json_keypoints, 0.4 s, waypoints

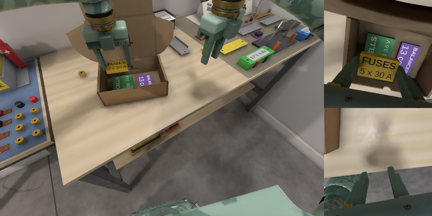R 534 -243 148, -1 0 -100, 42 -91 0, 38. L 606 48 115, -1 0 -100, 0 -100 0, 69. Base. Camera 206 -16 408, 55 -13 -82, -22 -98 0
{"right": {"points": [535.1, -242.2, 268.1, 522.2, -216.4, 148.1, 546.6, -268.7, 148.1]}, "left": {"points": [607.6, 47.7, 235.2, 606.4, 3.5, 115.1, 606.6, 92.2, 115.2]}, "base": [0.0, 0.0, 0.000]}

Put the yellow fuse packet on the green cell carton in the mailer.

{"right": {"points": [535.9, -242.4, 267.5, 522.7, -216.7, 147.5, 547.0, -269.0, 147.5]}, "left": {"points": [608.8, 49.5, 189.1, 608.0, 6.4, 69.1, 608.2, 92.9, 69.2]}, "base": [0.0, 0.1, 0.000]}
